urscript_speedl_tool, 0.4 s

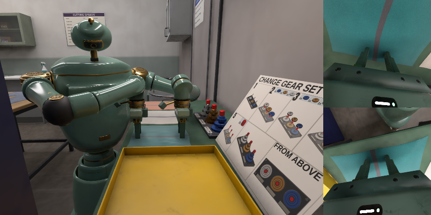R -107 309 714, 0 100 0, -4 0 100, 44. L 82 309 713, 1 100 1, -3 -1 100, 45. Base. Camera 322, 0 26 97, 100 1 0

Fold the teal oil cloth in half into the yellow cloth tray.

speedl(in_tool([0.001, 0.000, 0.004, -0.01, -0.01, 0.00]), a=5) # right
rq_move(153) # right
speedl(in_tool([0.002, -0.001, 0.004, 0.00, 0.00, 0.00]), a=5) # left
rq_move(158) # left
set_base([0.000, 0.000, 0.000])
